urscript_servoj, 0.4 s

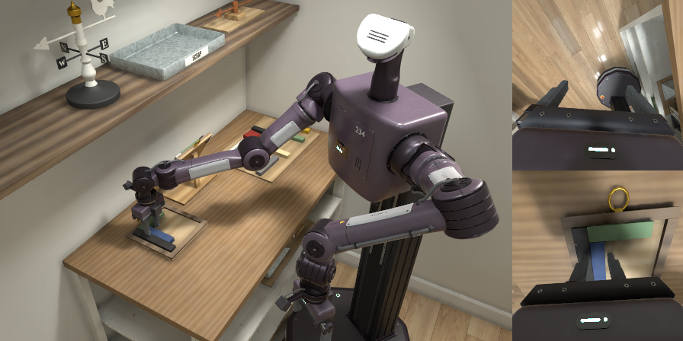R joints 46 9 9 40 1 -86 43, 650 -356 46, 0 0 -100, -84 -55 0, 36. L joints -49 131 30 117 -55 12 147, 424 286 174, 0 0 -100, 0 -100 0, 110. Torso joints 790. Base. Camera 845 831 1152, -36 -72 -60, -89 45 0
servoj([0.8017, 0.1611, 0.1559, 0.6974, 0.0122, -1.5074, 0.7523]) # right
rq_move(171) # right
servoj([-0.8482, 2.2796, 0.5183, 2.0337, -0.9683, 0.2054, 2.5632]) # left
rq_move(0) # left
set_torso([0.790])
set_base([0.000, 0.000, 0.0000])

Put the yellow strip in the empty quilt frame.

servoj([0.6363, 0.1385, 0.1824, 1.0139, 0.0184, -1.6595, 0.7414]) # right
rq_move(164) # right
servoj([-0.8466, 2.2782, 0.5178, 2.0359, -0.9690, 0.2044, 2.5636]) # left
set_base([0.000, 0.000, -0.0002])
